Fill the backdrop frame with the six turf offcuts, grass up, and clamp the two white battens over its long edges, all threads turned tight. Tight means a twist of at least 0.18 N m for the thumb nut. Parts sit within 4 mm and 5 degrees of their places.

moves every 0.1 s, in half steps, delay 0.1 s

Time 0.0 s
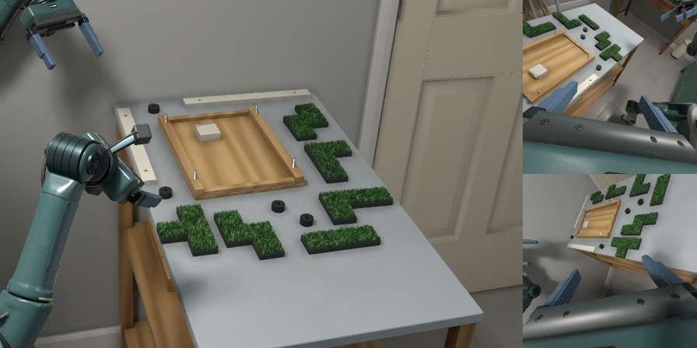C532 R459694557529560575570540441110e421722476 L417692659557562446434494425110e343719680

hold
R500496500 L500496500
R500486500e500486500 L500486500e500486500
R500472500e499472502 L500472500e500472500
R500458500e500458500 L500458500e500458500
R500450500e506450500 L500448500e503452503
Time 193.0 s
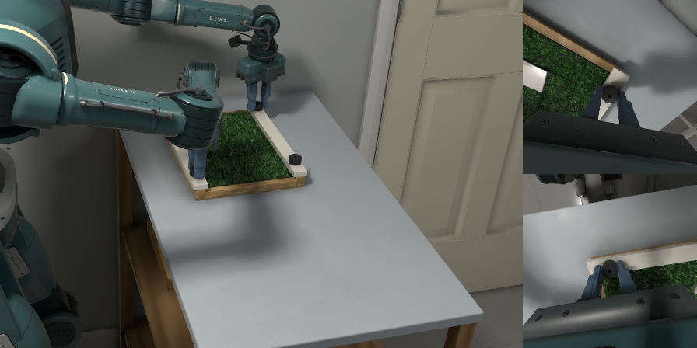C532 R483740634499600500474499597026e481669562 L513739712500600499586501552027e440675697

R500500500499614502500 L498500499498614499500
R500500500497614500500 L497500500498612499500
R500500500497614500500 L497500500498612499500
R500500500497614500500 L497500500498614499500
R500500500499612502500 L499500502498612499500
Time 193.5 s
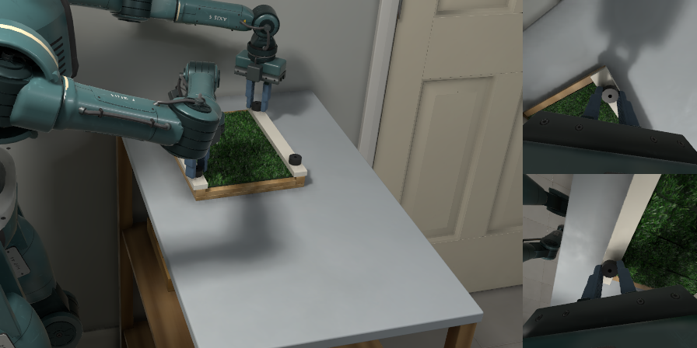C532 R483741634498600500570501572026e480673561 L513739712499600499589500454027e440673697

R500500500499614502500 L500500500498614499500
R500498500497614500500e491520498 L500500500500614497500
R500498500497614500500 L500500500497616497500
R500498500499614502500 L500500500497614497500
R500498500499614502500 L500500500498614499500
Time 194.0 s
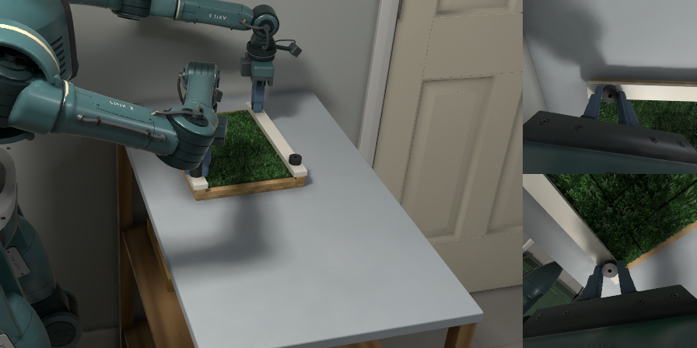C532 R483741634499600500598501478026e479678560 L513739713499600499506499400027e440672698

R500498500499614502500 L500500500498614499500
R499498502499612502500 L500500500498612499500
R499498502499612502500 L501500498497612497500
R499498502497614500500 L501500498496616499500
R499498502497614500500e483526501 L501500498497614500500
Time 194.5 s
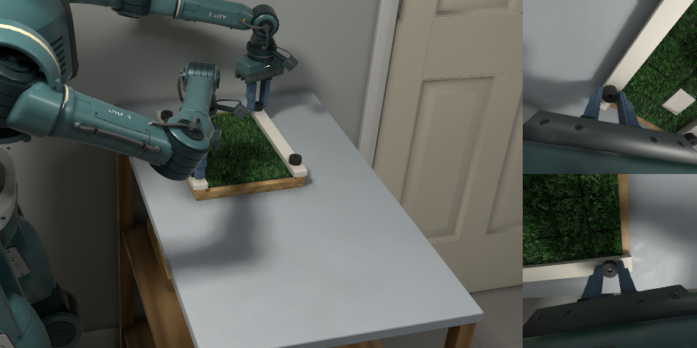C532 R483741634498600500531501405026e476682560 L513739713500600499417500444027e440671699

R499498502499614502500 L501500498498612499500
R499498502499616502500 L500500497498614499500
R499496502499612502500 L500502497498614499500
R499496502499614502500 L500502497498616499500
R499496504499612502500 L500502500498612499500
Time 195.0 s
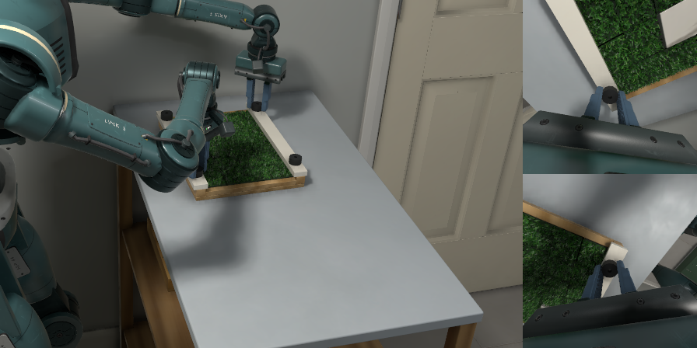C532 R483741634498600500434499425026e472689560 L513739713500600499409500542026e441670698

R500496503499614502500 L501502498498614499500
R500496503499606502500 L501500498498606499500
R500496503500566500500 L501500498498568499500
R500496503500526500500
R500496503500504500500
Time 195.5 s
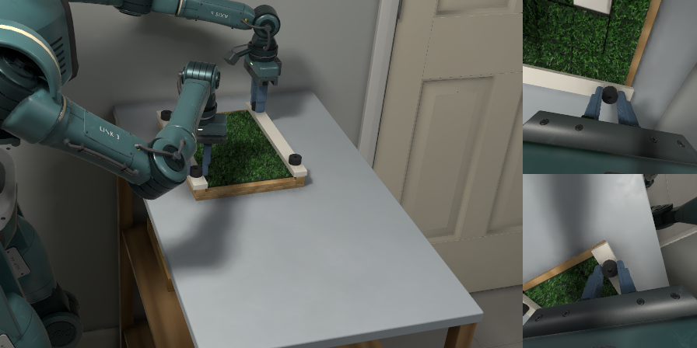C532 R482741634499600500400499496026e468694561 L513739713499600499468501595026e441669698

hold
R500496503500500500509 L501500498498500499510
hold
L500502500500500500500
hold
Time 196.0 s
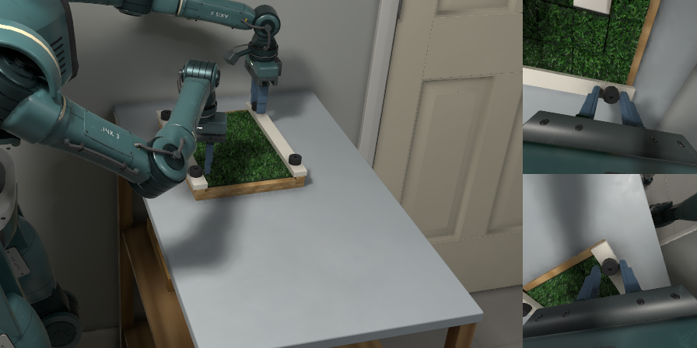C532 R482740634499600500400499497035e467693562 L514739712500600499468501595036e441669698

R501502498500492500500 L499500502500492500500
R500502497500456500500 L499498502500456500500
R498500499501416498500 L499500502502416501500
R498500499503394500500 L499500502502396501500
R500500500502392501500e515482497 L500500500502394501500
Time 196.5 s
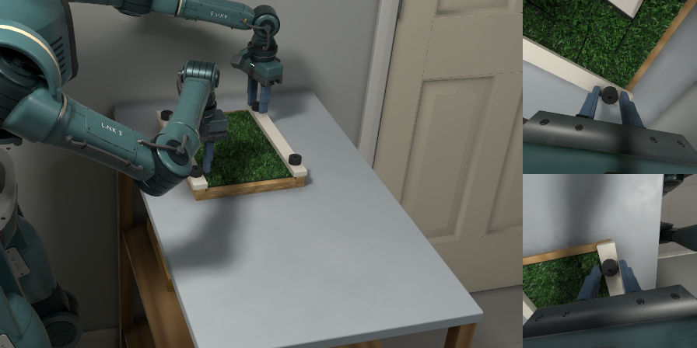C532 R482741634499600500409499458035e469692561 L513740713500600499434500575036e441669698

R501502498500392500500 L499500502502392501500
R498502499501392498500 L500500500502390501500
R501500498501392498500 L499500502502392501500
R500500500503390500500 L498500499502392501500
R500500500503392500500 L498500499500392500500e494510500
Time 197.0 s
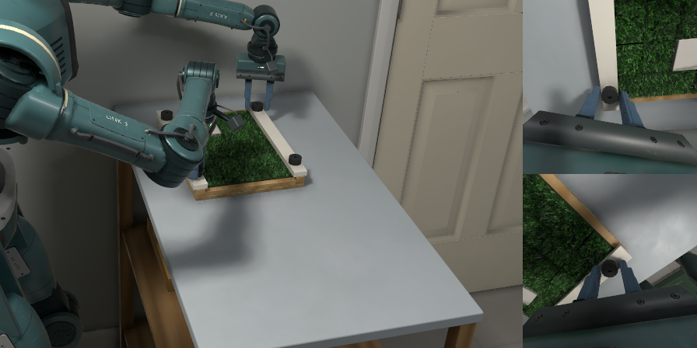C532 R483741634499600500485500401035e474686560 L513740713499600499401499487036e441670698

R500500500500392500500 L500500500500392500500
R500500500500394500500 L499500502502392501500
R500500500503392500500 L498500499502392501500
R501500498503392500500 L498500499502392501500
R501500498501392498500e507488501 L498500499500392503500
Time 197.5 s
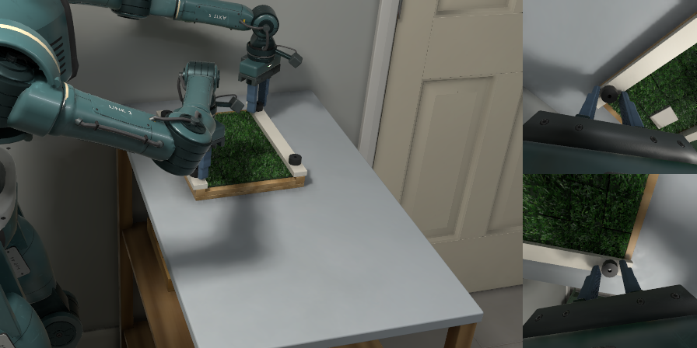C532 R483741634498600500574501432035e477680560 L513740713500600499456499410036e440672698

R500500500501392498500 L501500498500390503500
R500500500502392501500 L501500498502392501500
R502500501502392501500 L501500498502392501500
R500500500501392498500 L500500500502392501500
R500500500501390498500 L501500498502392501500
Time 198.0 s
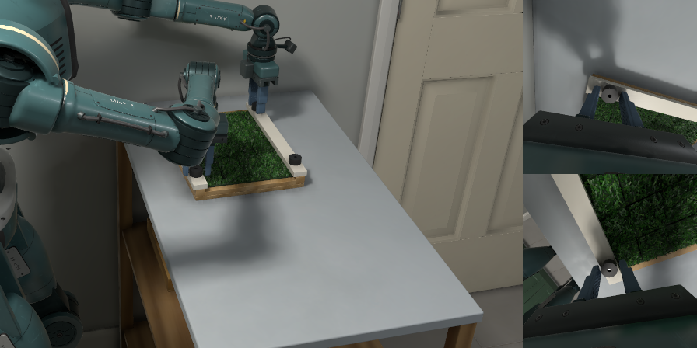C532 R483741634498600500597502524035e479676560 L513740712499600499551499414036e440672698

R500500500502392501500 L501500498502394501500
R500500500502392501500 L501500498502392501500
R500500500503392500500 L500500500502390501500
R500500500501390498500 L500500500502390501500
R500500500500398500483 L502500501502400501482
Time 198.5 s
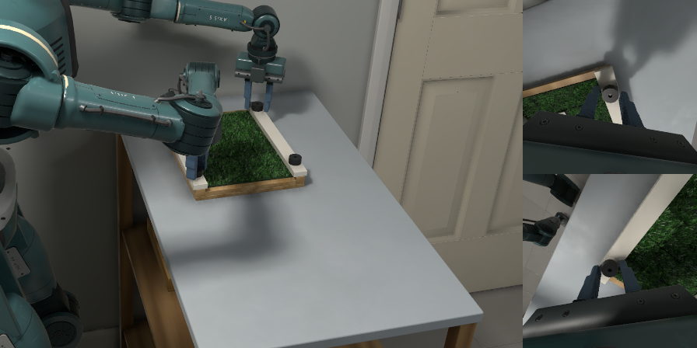C532 R483741634498600500535500594035e481672561 L513740712500600499600500493036e440673697

R500500500500434500500 L502500501500434500500
L500500500500474500500
hold
R498500499500508500500 L498500499500508500500
R498500499500544500492e497514495 L498500499500544500492
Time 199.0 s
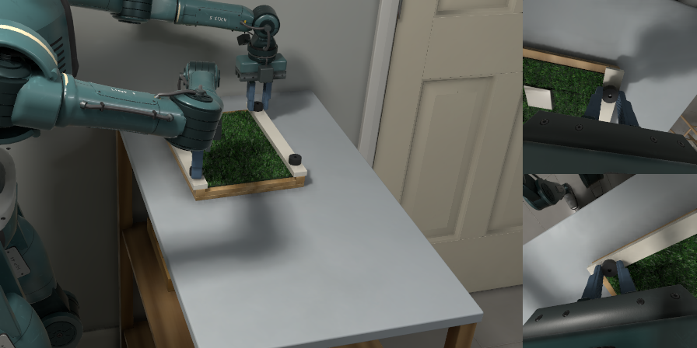C532 R483741634499600500496500600025e481670562 L513740712500600499595500532025e440674697

R500500500499586502500 L498500499500586500500
R500500500499608502500 L498500499498608499500
R500500500499610502500 L498500499498610499500
R500500500497610500500 L498500499498610499500
R500500500497610500500 L498500499497612497500
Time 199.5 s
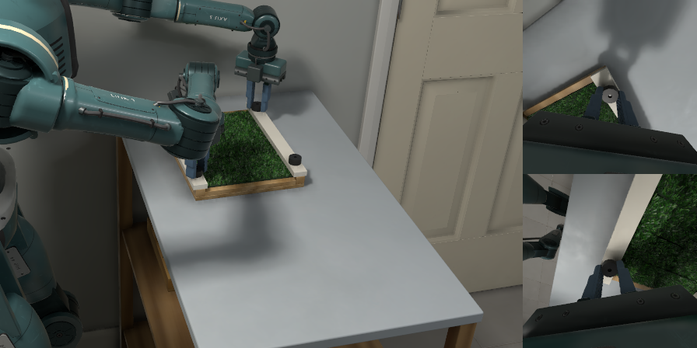C532 R483741634499600500569501572025e480673561 L513740712499600500589500454025e440673697

R500500500499610502500 L498500499497610497500
R500500500499610502500 L498500499497610497500
R502500501499610502500 L500500500496610499500
R502500501497612503500 L500500500496612499500
R502500501499610502500 L500500500496610499500
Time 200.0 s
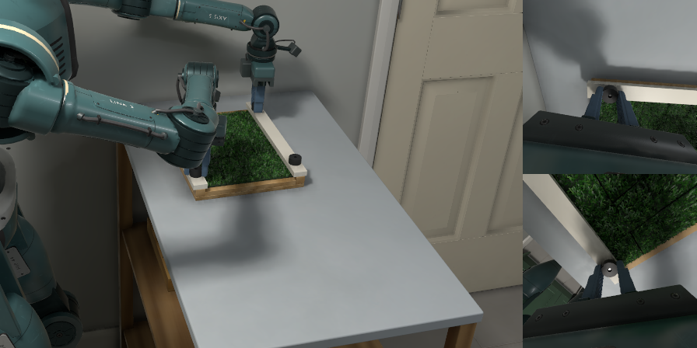C532 R483741634499600500598501481025e479677560 L513740713499600500510500401025e440672698

R502498501499612502500e488524498 L500500500496612499500
R502498501499610502500 L500500500496610499500
R500498503499610502500 L500500500496610499500
R499498502499612502500 L501500498496610499500
R499498502500606500500 L500500497497604500500
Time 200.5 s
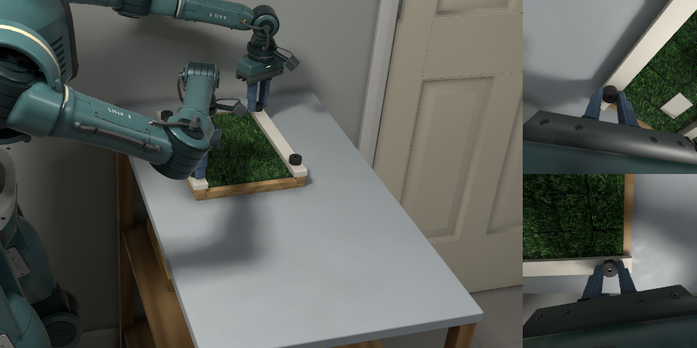C532 R483741634498600500539500408026e476682560 L513740713500600499422499438025e440671698

R500498500500570500500 L500500497498568499500
R500498500500530500500 L498500499
hold
L497500500499504502500
hold
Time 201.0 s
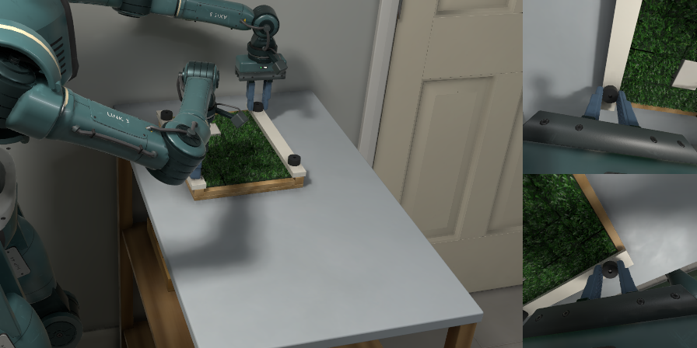C532 R482741634499600500498500400027e475685560 L513740713500600499404500472025e441670698

hold
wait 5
R500496500500524500500
R500496500499546502500
R500496500499536502500
R502498501500516500500
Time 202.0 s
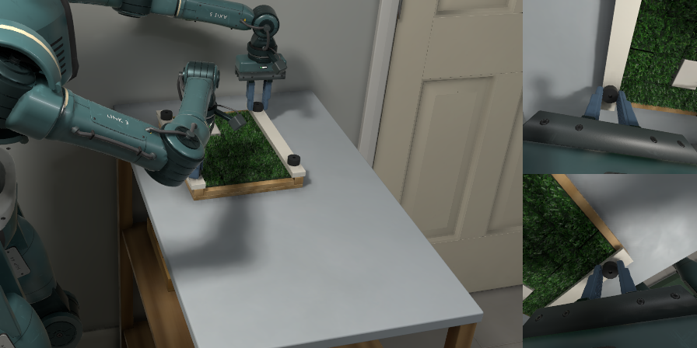C532 R482741634498600500479499402026e474685560 L513740713500600499404500472025e441670698

hold
hold
R499498502500522500500
R499498502500544500500
R500498503500538500500
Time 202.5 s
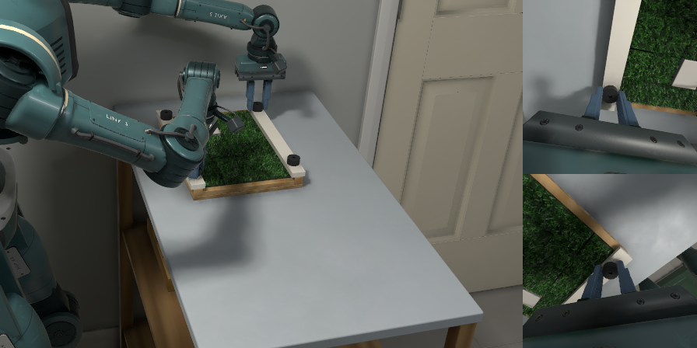C532 R482741634498600500466499406026e474686560 L513740713500600499404500473025e441670698

hold
hold
R502498501501504498516 L498500499500500500517
hold
hold
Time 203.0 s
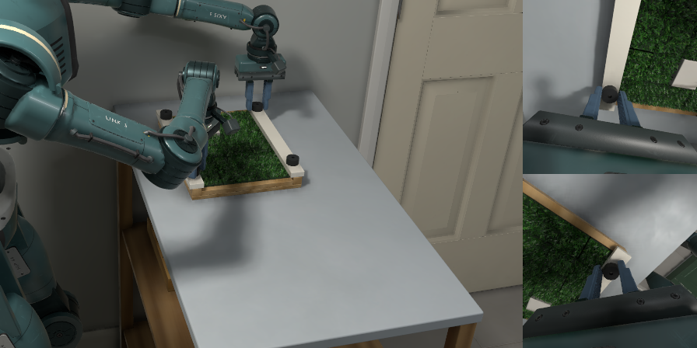C532 R482741634498600500456499410034e473687560 L513740713500600499404500473033e440670699

R500500500
R500498500 L503498500
R500488500 L503488500
R500474500 L501476498
R498456496501500498500 L503458497
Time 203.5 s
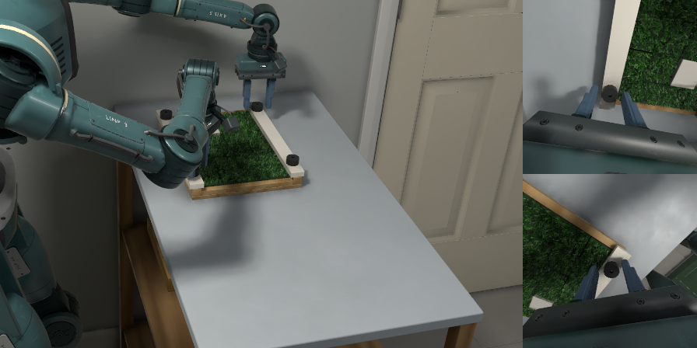C532 R482739634499600500455500411042e474687560 L513738713500600499404500473042e440670699

R494440492504500498538 L504442493501500498538
R487432481510500495500 L511434481502500494500e489484517
R480432468513502490500e516502453 L517434467505500491500
R471434454519500487500e513512435 L527434452506500490500
R464438446523500485500e519500425 L531436445508500488500
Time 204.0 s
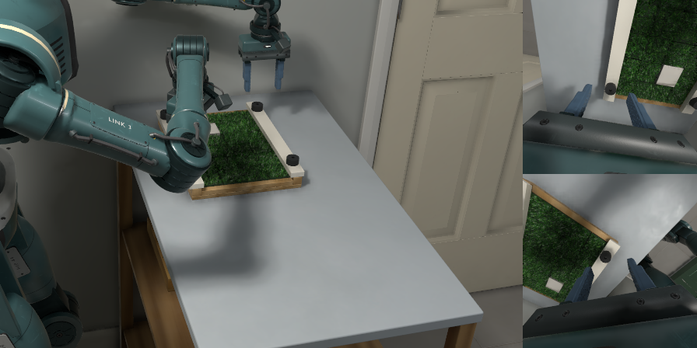C532 R479722629505600508455510411066e478684554 L516723708505600501404505473067e438666703

R462440442523500485500e525484421 L535440440506500487500
R463444445523500485500e518484429 L532442443506500487500
R468454454519500490500 L526452454505500491500
R476462464515500492500 L521462463504500493500
R485476477510500495500 L513478475502500494500
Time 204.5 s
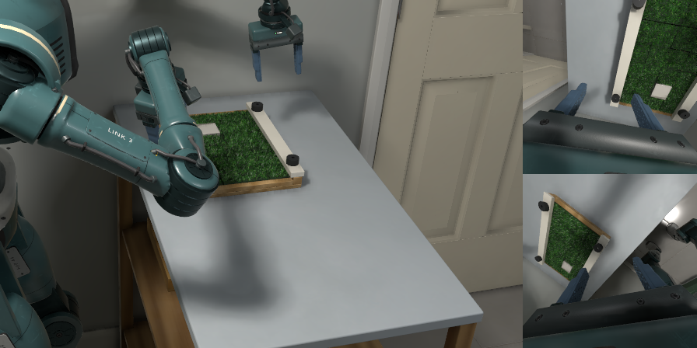C532 R470708616517594528458533416080e482683535 L523708694515599507405516474080e441661702

R490484487505498497500 L507486485
L504492493
R498498499501500498500
hold
hold
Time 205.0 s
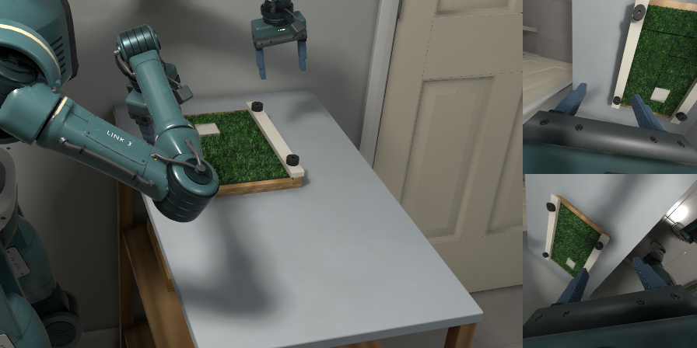C532 R468705613520593532459538417080e482683532 L525705691517598508405518474080e442660701

hold
hold
R500502500
hold
hold
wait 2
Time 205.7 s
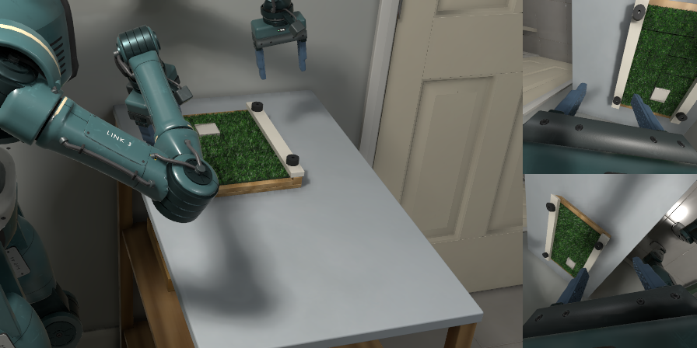C532 R468705613520593532459538417080e482683531 L525705691517598508405518474080e442660701

hold
hold
hold
hold
hold
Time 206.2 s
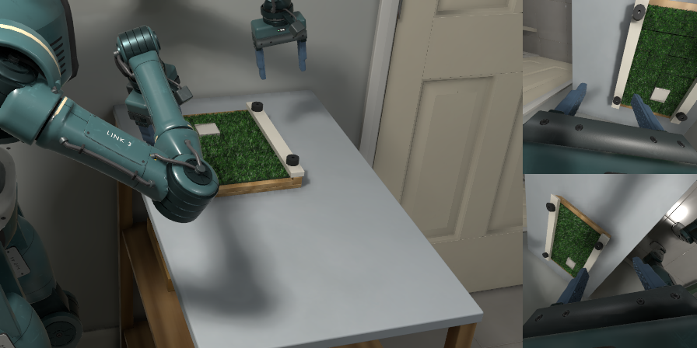C532 R468705613520593532459538417080e482683531 L525705691517598508405518474080e442660701

done
